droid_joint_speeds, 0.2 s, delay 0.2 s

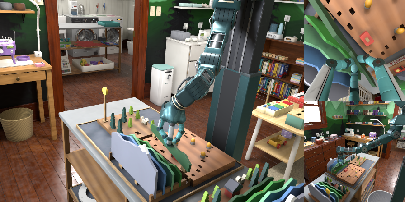R joints -34 56 37 -41 -99 -78, 590 257 135, 8 2 -100, -33 94 -1, 3, tips 0 -6 148, 14 8 152, -6 3 148. Torso joints 692. Base. Camera 1149 875 645, -56 -74 -39, -81 58 6

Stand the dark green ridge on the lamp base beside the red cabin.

[0.06, 0.31, -0.26, 0.32, -0.29, 0.79, 0.82, 0.000, 0.000, 0.000, 0.000, 0.000, 0.000, 0.000, 0.000, 0.000, 0.000, 0.000, 0.000, 0.00]
